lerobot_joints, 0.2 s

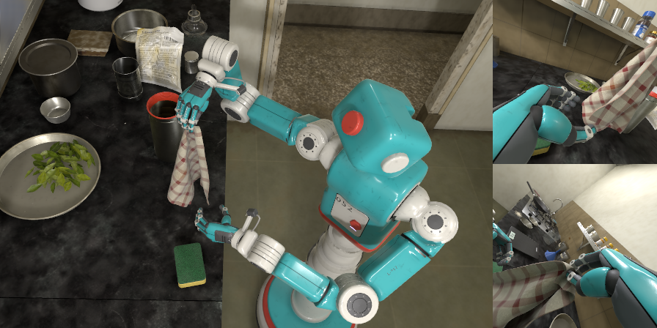R joints 32 77 43 105 97 -94 0, 282 -322 324, 45 15 -88, 84 27 47, 0, tips 11 34 79, 15 40 83, 3 37 82, -8 33 81, -18 35 72. L joints 66 -1 -61 85 73 -36 62, 325 -214 172, -48 -83 -28, -87 50 0, 36, tips 10 -8 82, 14 -54 83, 3 -54 83, -8 -55 80, -19 -56 72. Torso joints 292. Camera 657 142 1004, -46 -38 -80, -70 71 7
{"right_j1.pos": 32.1, "right_j2.pos": 76.9, "right_j3.pos": 42.7, "right_j4.pos": 105.4, "right_j5.pos": 97.0, "right_j6.pos": -93.8, "right_j7.pos": 0.0, "right_grip.pos": 0, "right_thumb_x.pos": 11.0, "right_thumb_y.pos": 33.6, "right_thumb_z.pos": 78.7, "right_index_x.pos": 15.0, "right_index_y.pos": 40.0, "right_index_z.pos": 82.7, "right_middle_x.pos": 2.6, "right_middle_y.pos": 36.8, "right_middle_z.pos": 81.7, "right_ring_x.pos": -8.2, "right_ring_y.pos": 33.3, "right_ring_z.pos": 80.6, "right_little_x.pos": -18.0, "right_little_y.pos": 34.8, "right_little_z.pos": 72.3, "left_j1.pos": 65.6, "left_j2.pos": -1.2, "left_j3.pos": -61.5, "left_j4.pos": 84.5, "left_j5.pos": 72.6, "left_j6.pos": -36.2, "left_j7.pos": 61.9, "left_grip.pos": 57, "left_thumb_x.pos": 9.9, "left_thumb_y.pos": -8.1, "left_thumb_z.pos": 82.1, "left_index_x.pos": 13.8, "left_index_y.pos": -53.9, "left_index_z.pos": 82.9, "left_middle_x.pos": 2.7, "left_middle_y.pos": -54.0, "left_middle_z.pos": 82.8, "left_ring_x.pos": -8.2, "left_ring_y.pos": -54.5, "left_ring_z.pos": 80.3, "left_little_x.pos": -18.7, "left_little_y.pos": -55.8, "left_little_z.pos": 72.3, "t1.pos": 291.7}

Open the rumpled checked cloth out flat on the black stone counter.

{"right_j1.pos": 32.1, "right_j2.pos": 76.9, "right_j3.pos": 42.7, "right_j4.pos": 105.4, "right_j5.pos": 97.0, "right_j6.pos": -93.8, "right_j7.pos": 0.0, "right_grip.pos": 0, "right_thumb_x.pos": 13.1, "right_thumb_y.pos": 47.4, "right_thumb_z.pos": 69.8, "right_index_x.pos": 13.2, "right_index_y.pos": 26.0, "right_index_z.pos": 76.8, "right_middle_x.pos": 2.5, "right_middle_y.pos": 32.6, "right_middle_z.pos": 79.7, "right_ring_x.pos": -8.2, "right_ring_y.pos": 33.3, "right_ring_z.pos": 80.7, "right_little_x.pos": -18.0, "right_little_y.pos": 34.7, "right_little_z.pos": 72.3, "left_j1.pos": 65.6, "left_j2.pos": -1.1, "left_j3.pos": -61.5, "left_j4.pos": 84.6, "left_j5.pos": 72.6, "left_j6.pos": -36.1, "left_j7.pos": 61.9, "left_grip.pos": 57, "left_thumb_x.pos": 10.0, "left_thumb_y.pos": -7.5, "left_thumb_z.pos": 82.1, "left_index_x.pos": 13.8, "left_index_y.pos": -53.3, "left_index_z.pos": 83.1, "left_middle_x.pos": 2.7, "left_middle_y.pos": -53.9, "left_middle_z.pos": 82.8, "left_ring_x.pos": -8.2, "left_ring_y.pos": -54.4, "left_ring_z.pos": 80.3, "left_little_x.pos": -18.7, "left_little_y.pos": -55.8, "left_little_z.pos": 72.3, "t1.pos": 291.7}
